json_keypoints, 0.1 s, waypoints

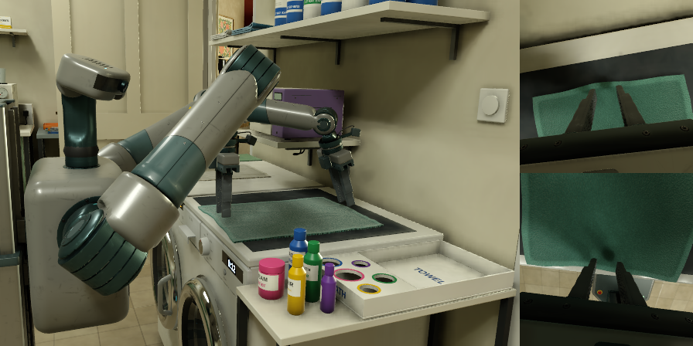R 423 217 96, 0 -1 -100, -1 -100 1, 39. L 818 212 100, 34 -1 -94, -2 -100 0, 40. Base. Camera 23 -977 452, 38 90 -19, 92 -39 3
{"right": {"points": [422.4, 218.8, 216.5, 422.9, 247.0, 96.1, 422.3, 188.0, 96.8]}, "left": {"points": [777.2, 213.3, 213.0, 818.0, 182.4, 100.3, 818.9, 242.6, 100.2]}, "base": [0.0, 0.0, 0.000]}

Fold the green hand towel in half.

{"right": {"points": [425.8, 218.5, 192.5, 425.6, 248.1, 72.6, 425.6, 189.1, 72.5]}, "left": {"points": [786.3, 211.8, 188.7, 826.1, 181.5, 75.5, 826.6, 241.6, 75.6]}, "base": [0.5, -0.4, 0.000]}
